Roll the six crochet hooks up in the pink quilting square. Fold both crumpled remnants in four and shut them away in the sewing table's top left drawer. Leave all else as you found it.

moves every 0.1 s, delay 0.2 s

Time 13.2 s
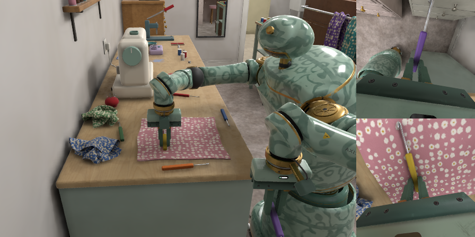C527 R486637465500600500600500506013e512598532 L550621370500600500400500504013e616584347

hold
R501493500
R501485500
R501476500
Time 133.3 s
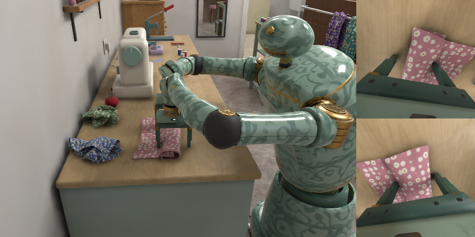C527 R491638501500600499600500506094e515595569 L492637464500600500400500494094e524583399

R501500500500500500495 L500500500500500500495
hold
R501500500500500499495 L501500500500500499495
hold
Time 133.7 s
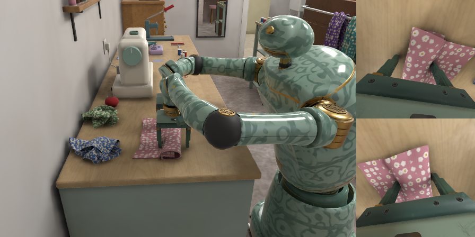C527 R491638501500600499600500506084e515595569 L492637464499600500400499494084e524583399

R500500500501500500495 L501500500500500500495
hold
R501500500500500500495 L501500500500500500495
hold
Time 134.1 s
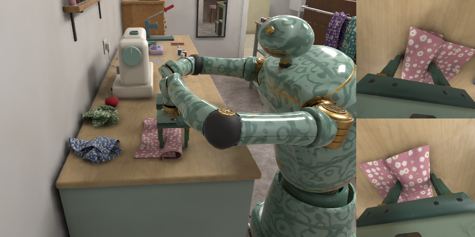C527 R491638501500600500600500506074e515595569 L492637464500600500400500494075e524583399

R501500500500500500495 L501500500500500499495
hold
R501499500500500499495 L500500500500500500495
hold
